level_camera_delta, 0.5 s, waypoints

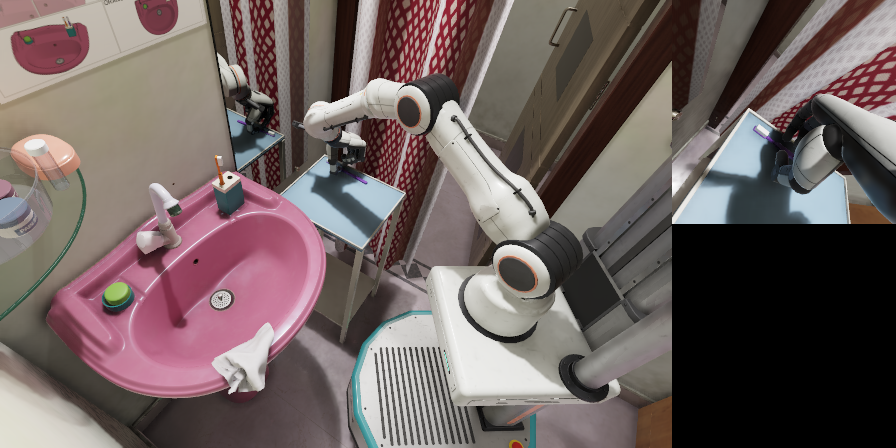R 85 876 1018, 9 99 -11, 60 3 80, 8, tips 24 46 154, 25 88 157, 9 62 106, -14 57 94, -31 55 84. Base. Camera 1572, 5 75 65, 100 -7 0

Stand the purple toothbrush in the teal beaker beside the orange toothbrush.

R500502500500500500501i500500500m500500500r500501500l500500500
